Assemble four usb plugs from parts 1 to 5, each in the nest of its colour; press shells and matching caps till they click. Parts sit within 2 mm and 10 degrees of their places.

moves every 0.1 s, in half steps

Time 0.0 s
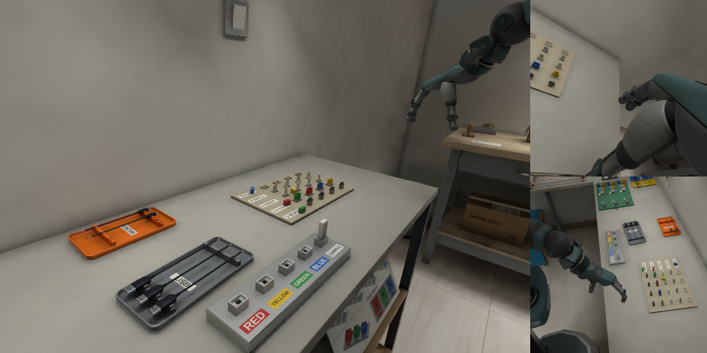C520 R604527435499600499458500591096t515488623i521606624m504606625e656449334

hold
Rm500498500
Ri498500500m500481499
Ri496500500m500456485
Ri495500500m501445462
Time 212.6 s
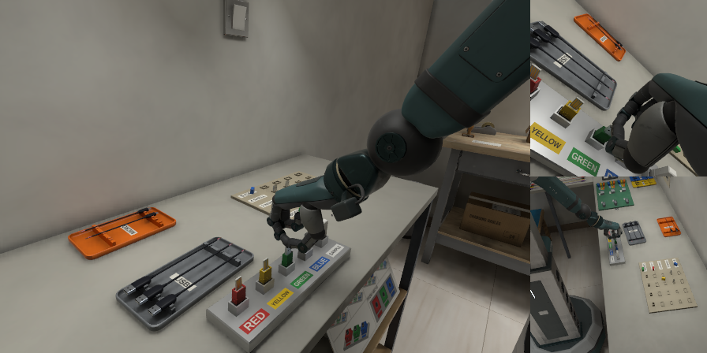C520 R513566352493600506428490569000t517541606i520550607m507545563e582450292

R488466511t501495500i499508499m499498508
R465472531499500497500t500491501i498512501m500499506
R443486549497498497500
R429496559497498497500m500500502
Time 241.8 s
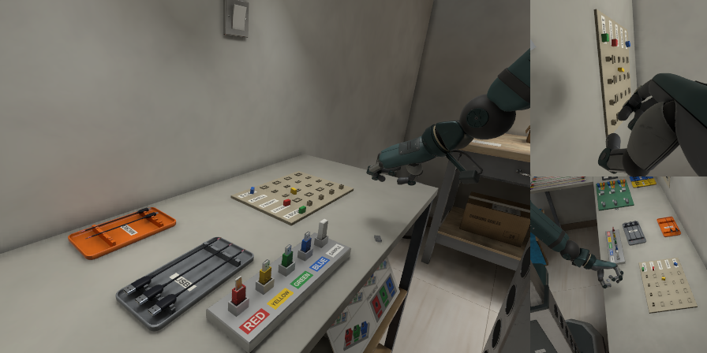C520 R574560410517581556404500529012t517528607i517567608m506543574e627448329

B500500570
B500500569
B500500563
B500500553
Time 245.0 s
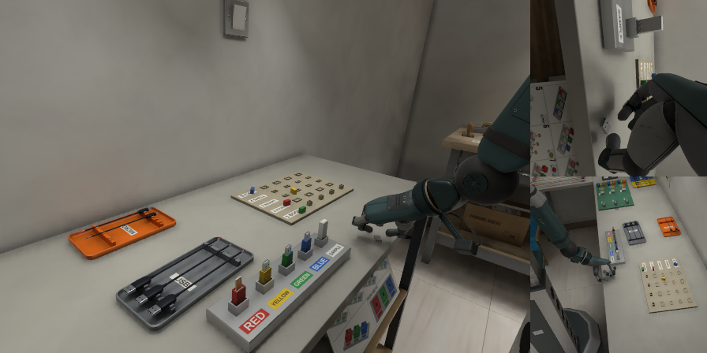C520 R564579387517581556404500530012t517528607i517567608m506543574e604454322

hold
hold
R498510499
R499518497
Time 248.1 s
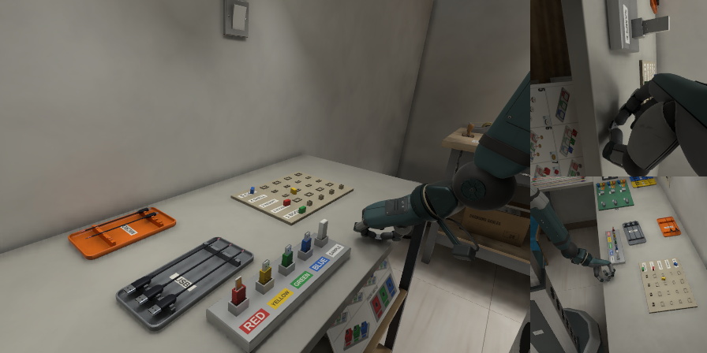C520 R563580387517581556404500529001t517535606i519557607m506544566e603455323

R500444500m500500501
R500444500t501502499
R500452500
R500468500i500498499
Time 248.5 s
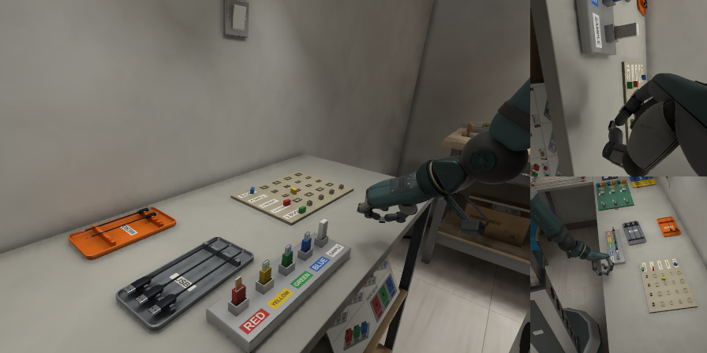C520 R563569387517581556404500529001t518535606i519557608m506544567e610450313

Rm500500501
hold
hold
hold
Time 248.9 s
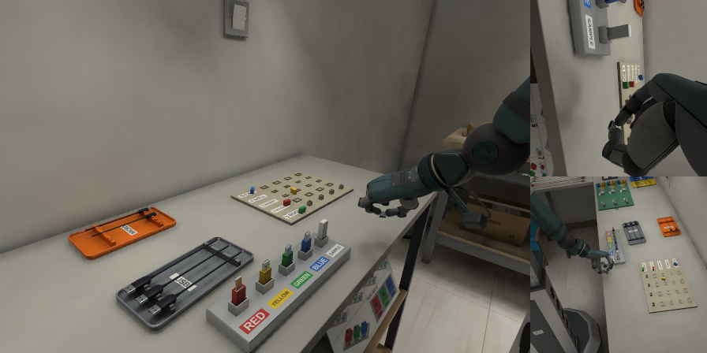C520 R563568387517581556404500529000t518535606i518557608m506544568e611450311

R497500501495510509500
R494500505491520520500
R492500504490524526500
R491500503489524528500
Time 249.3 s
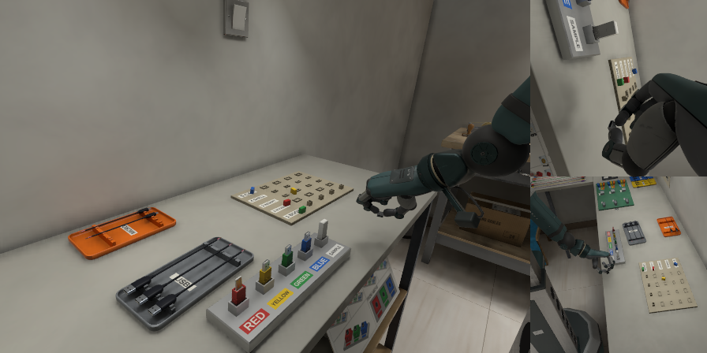C520 R562568387513586550409490540000t518535606i518557608m506544568e611450312

R491500503488524525500
R490500505488522525500
R488500505489522528500
R487500507489522528500
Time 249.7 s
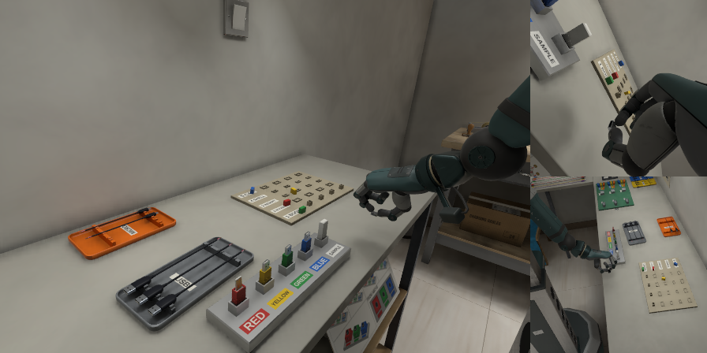C520 R559568388503591541421477557000t518535606i518557608m506544568e610450314

R486502506487520527500
R486502506489520528500
R486502504489520528500
R486502504487520527500
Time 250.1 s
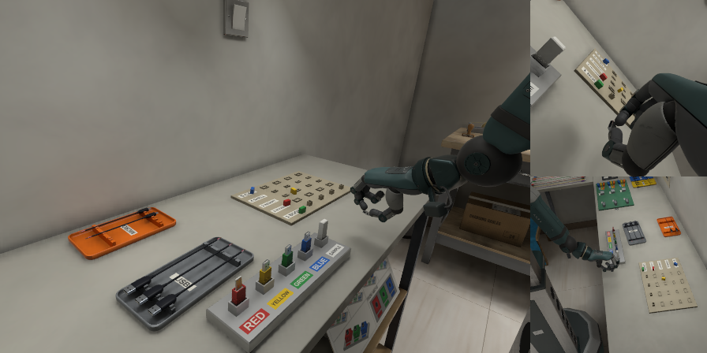C520 R556568389489594533437468570000t518535606i518557608m506544568e608452317

R484502505487518527500
R484502505489518528500
R486502506489518528500
R488504505487518527500
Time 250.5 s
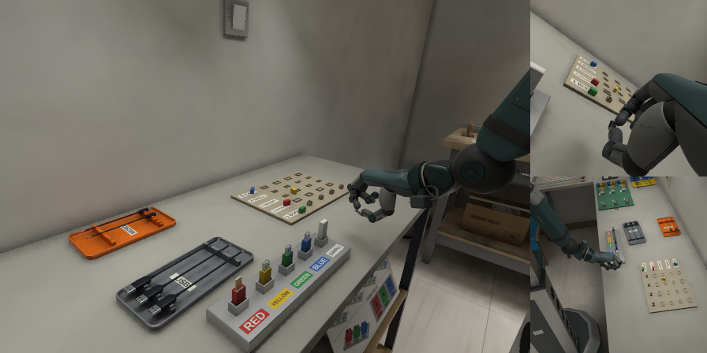C520 R552569389474593527455464581000t518535606i518557608m506544568e605453320

R488504505487518529500
R490504505487518529500
R491502503487518529500
R491504503487518529500
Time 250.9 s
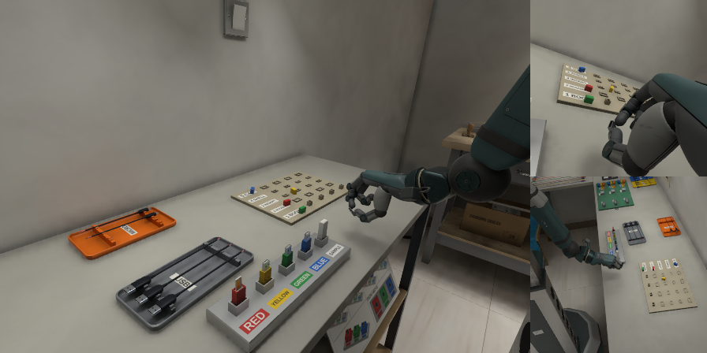C520 R549569390457588522474465590000t518535606i518557608m506544568e603455323

R491504503487516529500
R492504504487516527500
R493502502487516529500
R495504503487516529500
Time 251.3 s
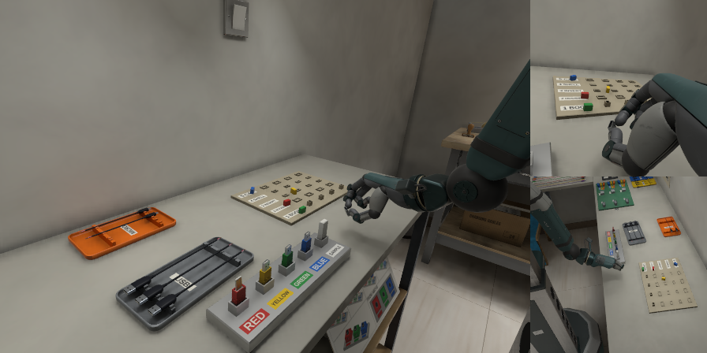C520 R546570391442579520493471595000t518535606i518557608m506544568e601457327

R495504503487516529500
R495504503487516529500
R496504501487514529500
R496504501486514531500
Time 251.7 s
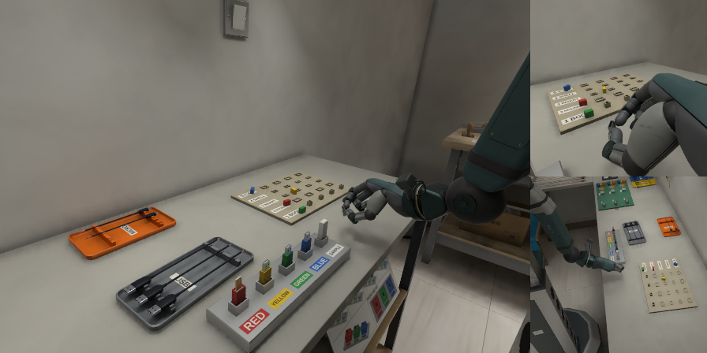C520 R545570391429568520508480598000t518535606i518557608m506544568e598459331

R496504501486514531500
R497504501487512527500
R499502502493508517500
hold
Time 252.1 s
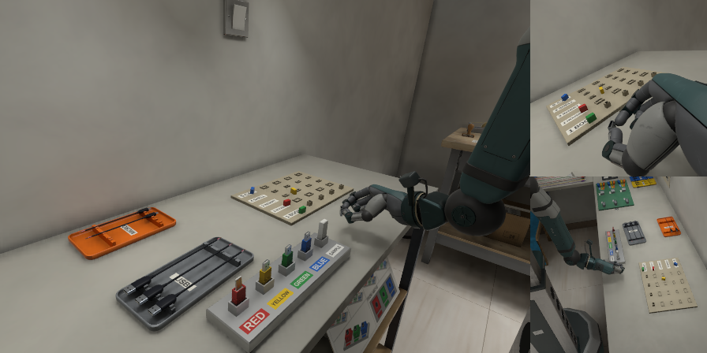C520 R544570391418553521521493598000t518535606i518557608m506544568e595462334

R500500500499500502500
hold
hold
B500500499
B504500489
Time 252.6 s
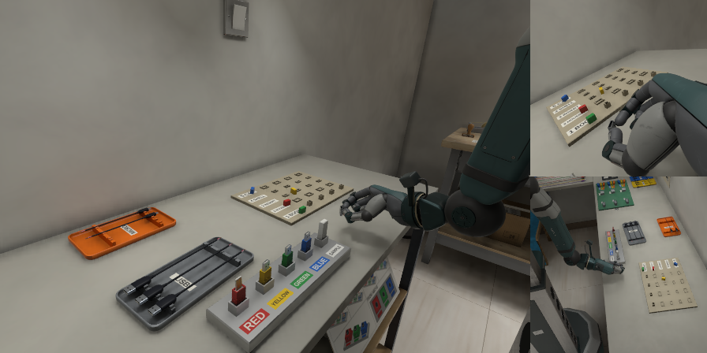C520 R544570392418553521521493598000t518535606i518557608m506544568e595462334

B510500471
B516499456
R500500500500500500500 B517499452
B514500461
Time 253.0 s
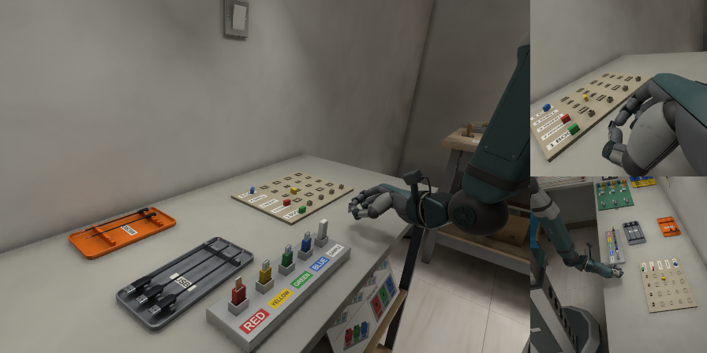C520 R550570396421553530532493595000t518535606i518557608m506544568e595462333

B507500480
hold
R500500500
hold
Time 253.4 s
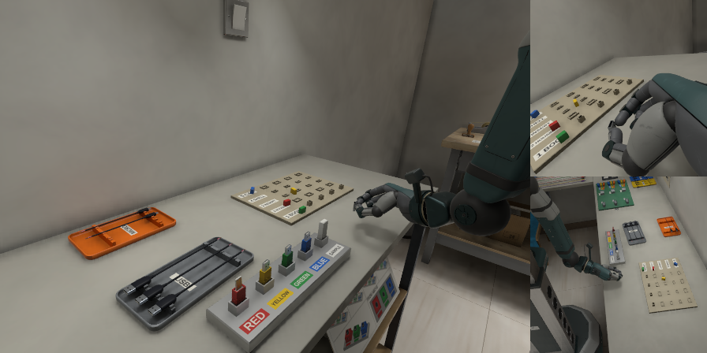C520 R553570398422553533535493593000t518535606i518557608m506544568e595462333

hold
hold
R500520500
R499538497
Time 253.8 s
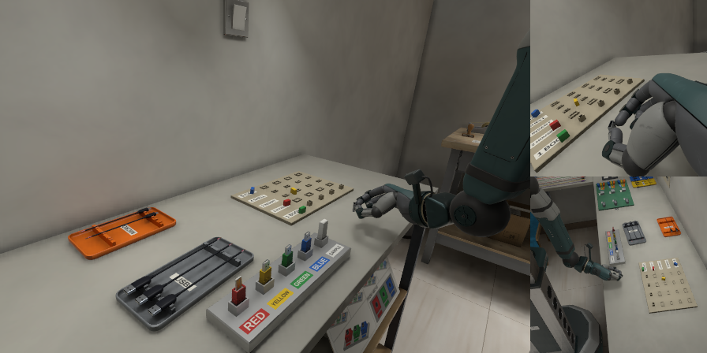C520 R552572397422553533535493593000t518535606i518557608m506544568e594463335

R498540499
R498532499
R500518500
R500506500t499502500i500497499
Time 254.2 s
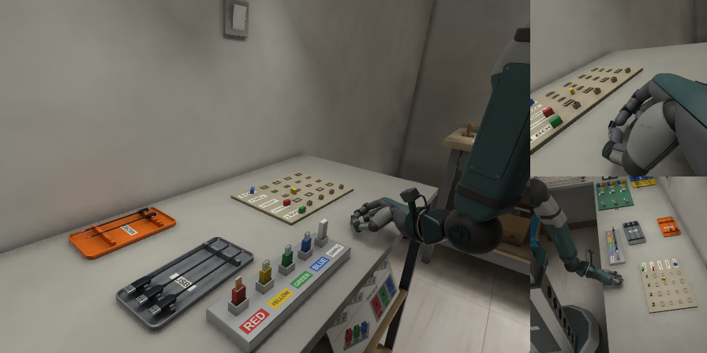C520 R552579397422553533535493594000t518535606i518557608m506544568e591469341

hold
hold
R498504499491502501500
R498510499485502501500
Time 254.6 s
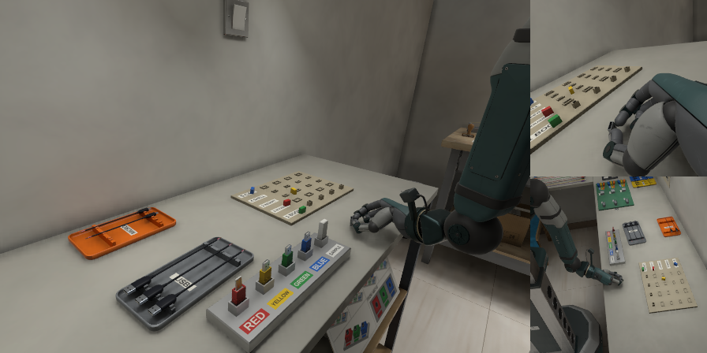C520 R552579397422553532535496593000t517535607i519556608m506544568e591468340

R499510497489502501500
R500506500
R500504500
hold
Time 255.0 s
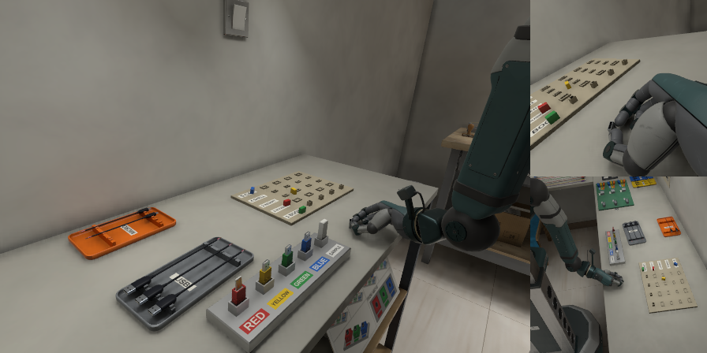C520 R552581397422554530536500593000t517535607i519556608m506544568e591468340

hold
Rt501502499
Rt500501500i500499500
Rt500499500i500501500
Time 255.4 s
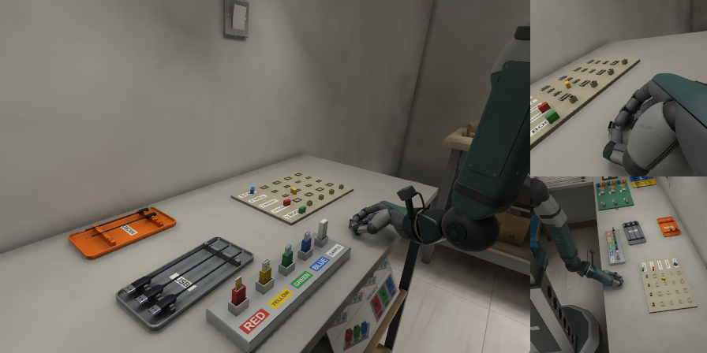C520 R552581397422554530536500593000t517535607i519556608m506544568e591468340

Rt500496500i500503500
Rt499494500i499506500
Rt500495500i499508500m500500502
hold
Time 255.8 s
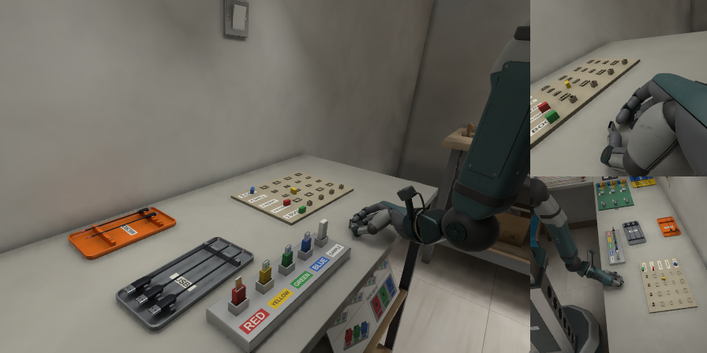C520 R552581397422554530536500593007t517531607i518561608m506544568e591468340

Rm500500502
R500496500m500500504
R500484500m500500504
R500468500t501500500m500500502
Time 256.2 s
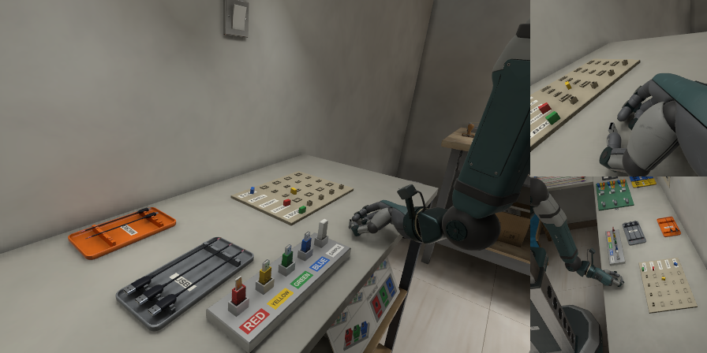C520 R552580397422554530536500593010t517529607i518565608m506544573e592467339

R500448500m500500502
R500436500
R501436498
R500444500
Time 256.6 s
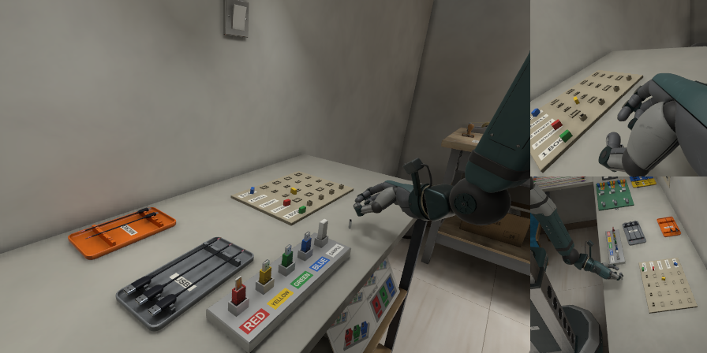C520 R552569397422554530536500593010t518529607i518565608m506544574e597458328

R499454502
R500466500
R500482500
hold
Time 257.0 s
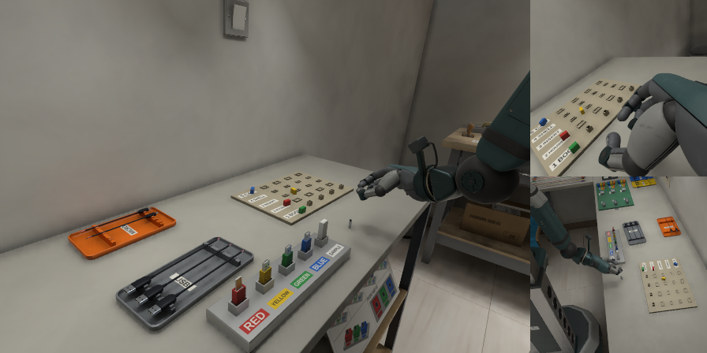C520 R552560397422554530536500593010t518529607i518565608m506544574e601454321

hold
hold
R494498494501492490500i500499499
R485496487503486478500t500503499i500497499m500500499
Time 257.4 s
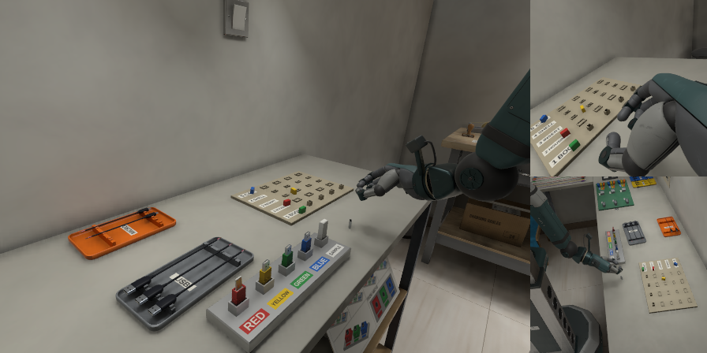C520 R551560396424558528533498594010t518529607i518565608m506544574e601454320

R480496483504482474500t500501500i500499500m500499500
R478496483504480474500t500502499i500498499m500500499
R476498478504478474500t500502499i500498499m500500497
R471498474504476474500m500500497
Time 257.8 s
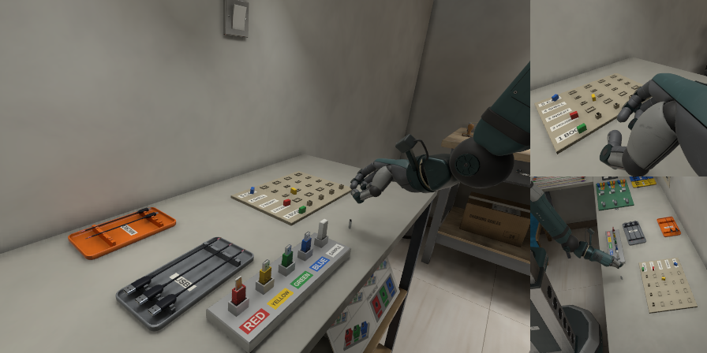C520 R547560392433572519517490598006t518532606i518563607m506543572e602452315

R467498471504476474500t500498501i500501501m500500502
R466498468504474474500t500499501i500501501m500500502
R466498468504474474500m500500502
R464498468505472477500
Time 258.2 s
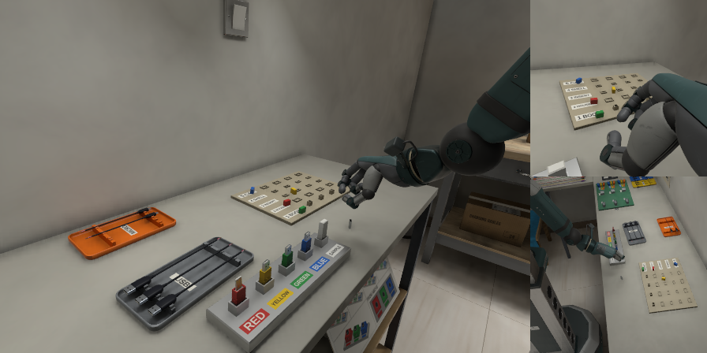C520 R540560385445583510495485599007t518531607i518564608m506543573e603451311

R463498465505472477500
R463498465505472477500
R463498465505470477500
R463500465507470477500
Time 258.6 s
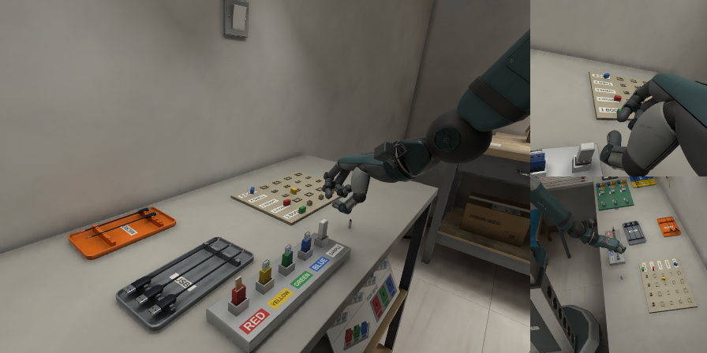C520 R533560378460591503471484594007t518531607i518564608m506543574e602450307

R464500468507470479500
R464498468507470479500
R466498468507470479500
R468500469507470479500
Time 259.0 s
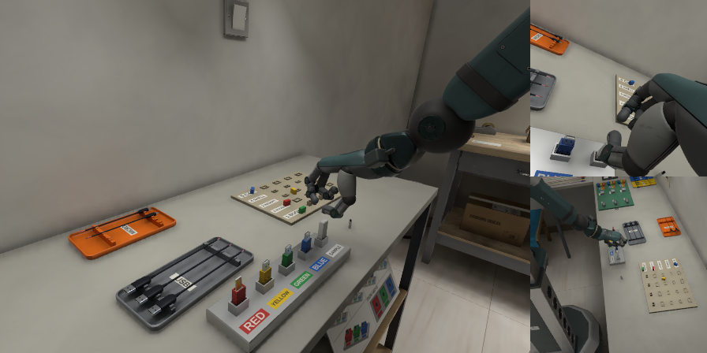C520 R528560372472596501451485586007t518531607i518564608m506543574e601450306

R471500472507470479500
R472500474509470480500
R476500476509470480500
R478500478506472481500
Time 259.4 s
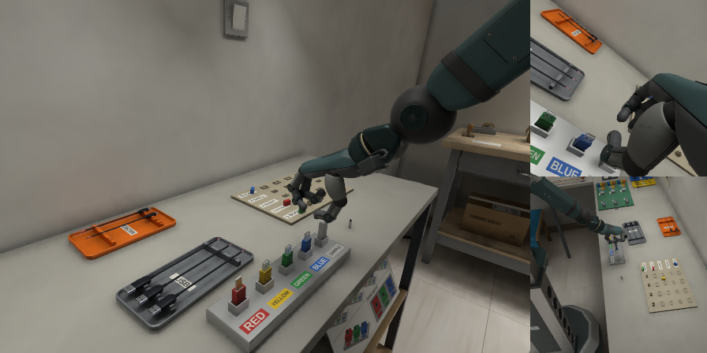C520 R522560366490599503429491570007t518531607i518564608m506543574e599450305

R479500481506472481500
R483500482508472482500
R484500484508472482500
R487500488507474483500
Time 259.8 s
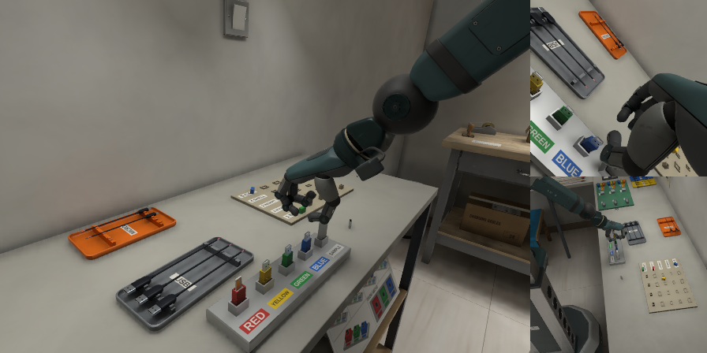C520 R519560363503600508415498553007t518531607i518564608m506543574e597451305

R492500493505484491500
hold
R499498497500500500500
hold
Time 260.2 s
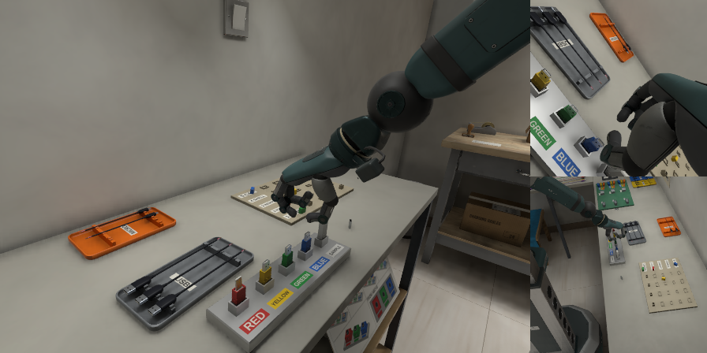C520 R519560363505599510413500549007t518531607i518564608m506543574e597451306

R500500500 B499500500
B493500501
B481500502
B466500505
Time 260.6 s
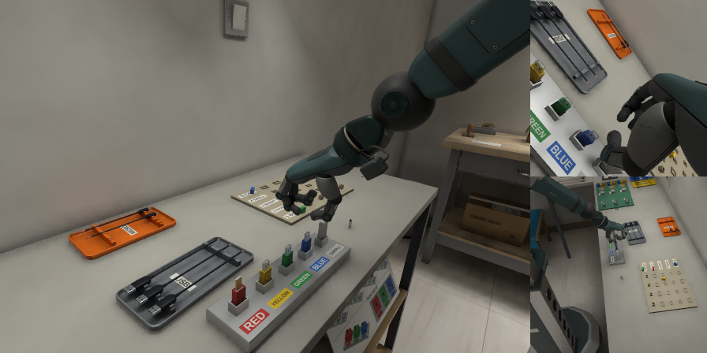C520 R522560366505599510413500549007t518531607i518564608m506543574e599451308

B454500508
B445499509
B440499509
B439499508
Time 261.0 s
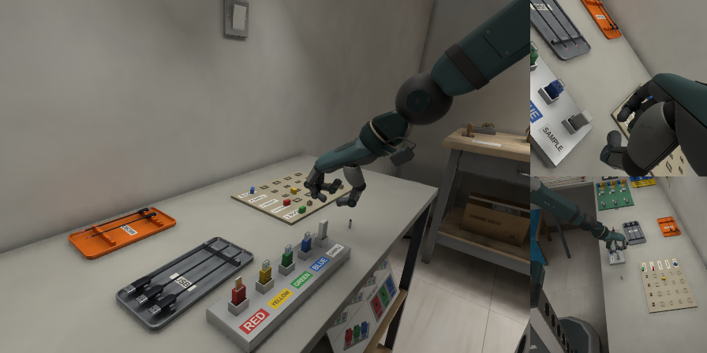C520 R537560382505599510412500547007t518531607i518564608m506543574e614451324

B441499507
B446499506
B454500505
B466500503
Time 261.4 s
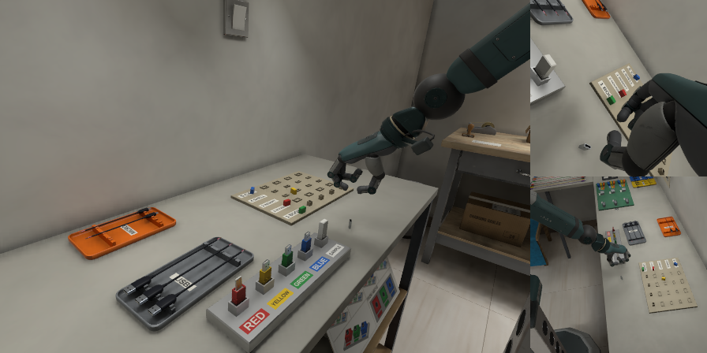C520 R551560397504599510411499545007t518531607i518564608m506543574e629451341

B480500503
hold
hold
hold
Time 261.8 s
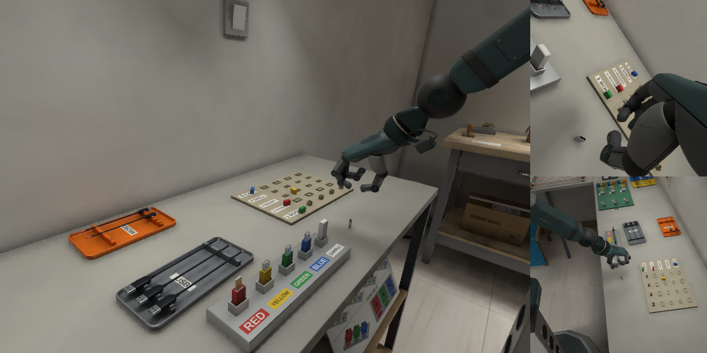C520 R552560398504599510411500545007t518531607i518564608m506543574e633451345

hold
hold
hold
R498526499
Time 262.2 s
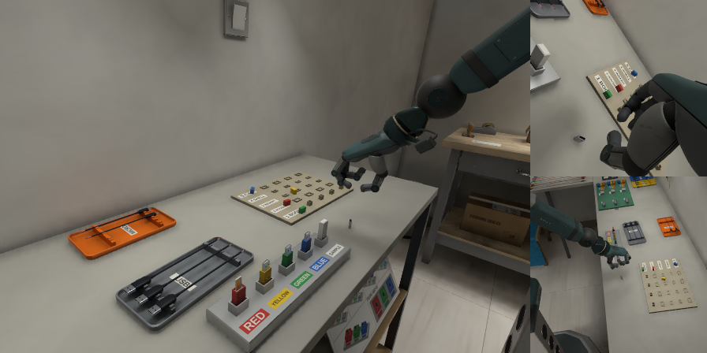C520 R552561398504599510411499545007t518531607i518564608m506543574e632451345

R498552499
R498566499
R499564497
R499556497500500500500
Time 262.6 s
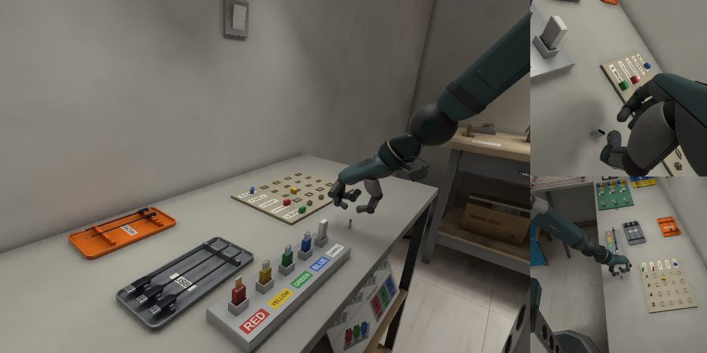C520 R552574398505599510411500545007t518531607i518564608m506543574e625454350

R498546499
R500534500
R500522500
R500512500
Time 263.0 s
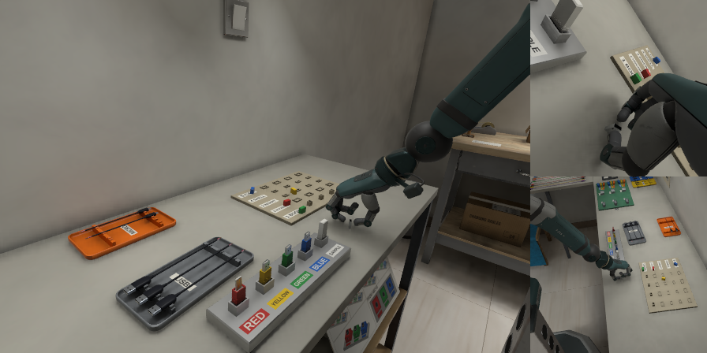C520 R551581398505599509411500545007t518531607i518564608m506543574e620457354

hold
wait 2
Rt500505500i500495500
hold
Ri501495500
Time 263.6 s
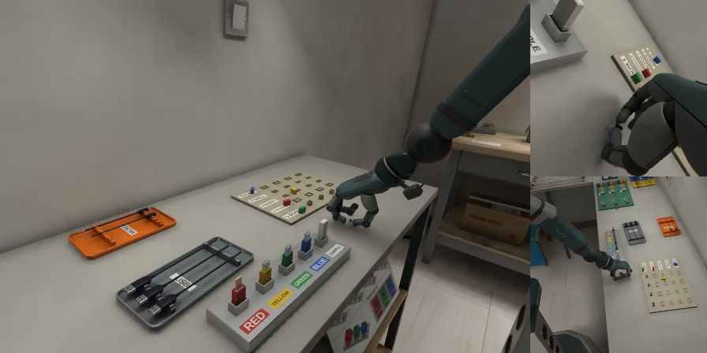C520 R551581398504599510411500545004t518534607i518561608m506543574e620458354

Ri501495500
Ri501495500
Rt500497500i500495500
Rt500496500i500495500
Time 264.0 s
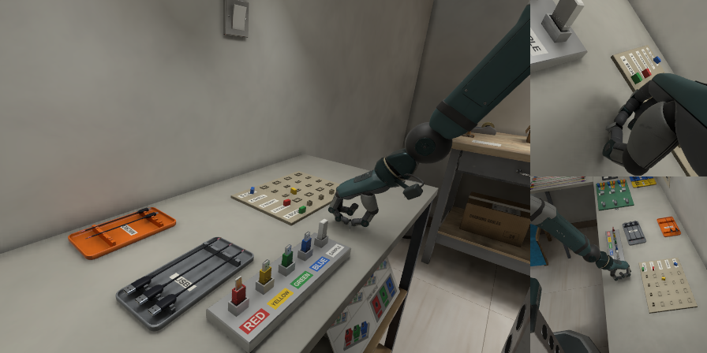C520 R551581398504599510411500545000t518536607i519555608m506543574e620458354

Rt500501499i500498499
Rt500505498i500497498m500500497
Rt500504500i500498500m500501501
Rt500499500i500499500
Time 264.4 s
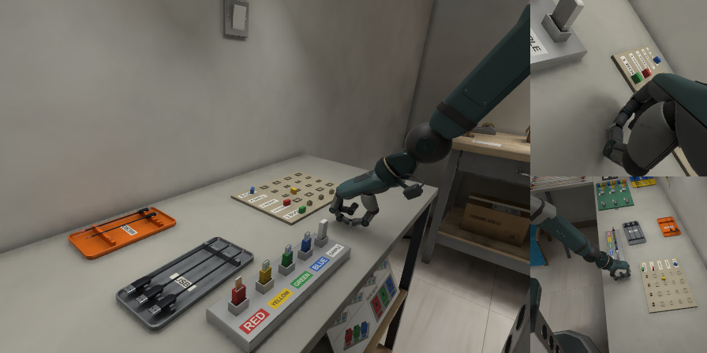C520 R551581398504599510411500545000t518536606i519553607m506543572e620458354

Rt500501499i500497498m500500499
Ri501496497m500500497
Rt501504499i501496498
Rm500500497
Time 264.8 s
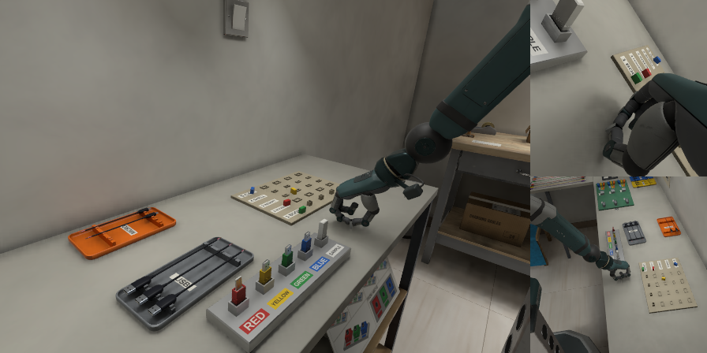C520 R551581398504599510411500545000t518536606i519552607m506544571e620458354

Rm500500497
R500496500m500500497
R500490500m500500497
R500476500
